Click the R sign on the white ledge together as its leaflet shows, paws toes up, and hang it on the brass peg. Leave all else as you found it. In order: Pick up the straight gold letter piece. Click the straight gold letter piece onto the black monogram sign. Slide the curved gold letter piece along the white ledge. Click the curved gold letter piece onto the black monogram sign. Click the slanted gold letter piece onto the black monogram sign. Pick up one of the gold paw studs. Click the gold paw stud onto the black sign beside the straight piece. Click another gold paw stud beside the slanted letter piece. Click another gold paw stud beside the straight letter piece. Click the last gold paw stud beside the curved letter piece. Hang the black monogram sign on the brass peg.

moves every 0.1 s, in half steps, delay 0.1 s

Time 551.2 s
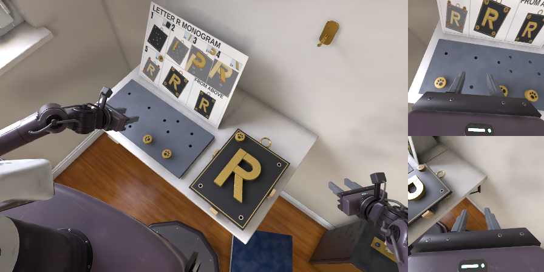C564 R599702308486574565598500521040e577615202 L429710374537577552582500442050e341647296

L400502518502510500500
L406500517502508500500
L425500514500506500500
L448500510500504500500
L473500506
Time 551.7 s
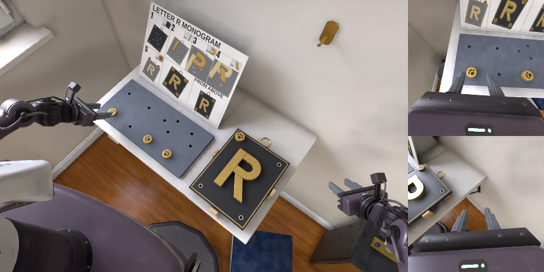C564 R599702308486574565598500520040e577615202 L405710379541577549577500436050e335638285

hold
hold
hold
hold
L498498500500502500500
hold
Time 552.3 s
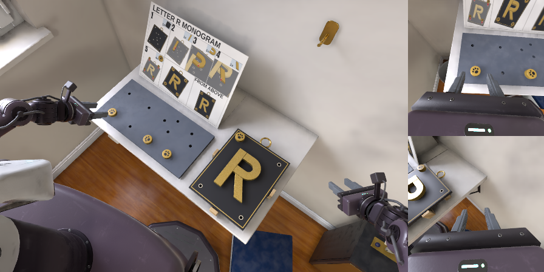C564 R599702308486575565598500520040e577615202 L403710379541577549577500436050e335638283

hold
L498500498
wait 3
L500500498
hold
L500498498
hold
hold
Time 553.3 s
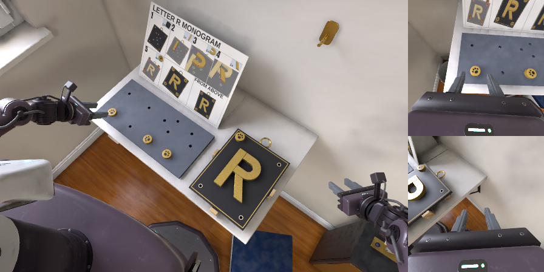C564 R599702308486575565598500520040e577615202 L403710379542577549576500435050e335638284

hold
L510518512
L522536526
L525546534
L521546530502498500500
L512536516
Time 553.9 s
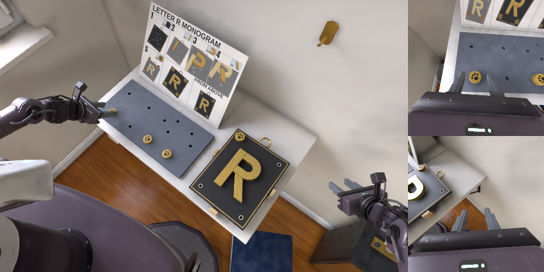C564 R599702308486575565598500520040e577615202 L408719385542577549576500435050e336638293

L504522503500500500460
L499512496500500500460
L498506498500500500460
hold
hold
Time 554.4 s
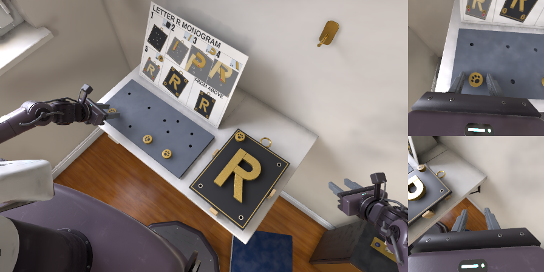C564 R599702308486574565598500520040e577615202 L409724386541577549576500436048e338641296

L498498498500500500460
hold
hold
L498496498
L503478494
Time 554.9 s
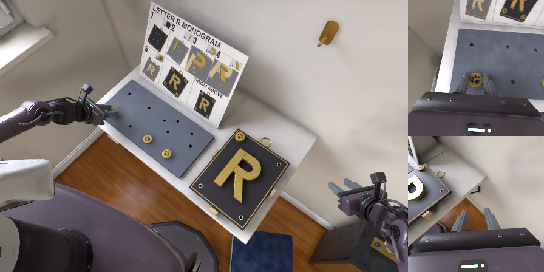C564 R599702308486575565598500520040e577615202 L409724386541577549576500436032e338640297

L508460491
L515458484
L518464479
L512478486
hold
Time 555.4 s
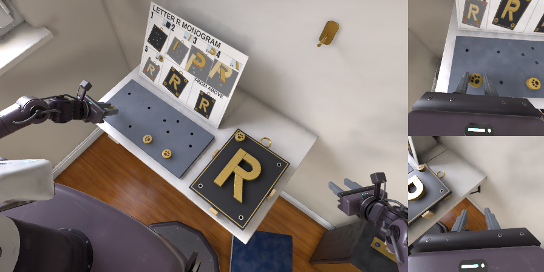C564 R599702308486574565598500520040e577615202 L412715383541577549576500436032e336637295

L498500498
hold
L501498494
L520496479500504500500
L539494460500506500500
